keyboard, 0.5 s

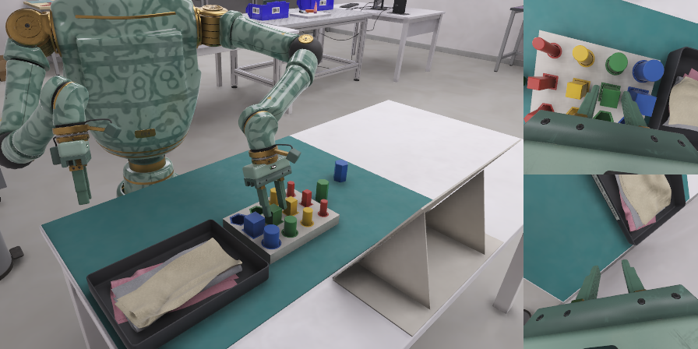R -377 460 714, 12 94 -32, 32 -34 -88, 39. L 37 543 799, 20 95 -23, -76 0 -65, 40. Base. Camera 1367, 1 49 87, 100 -1 0

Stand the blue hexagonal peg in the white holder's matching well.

L> d27 r30 w33 e6 j1 z7
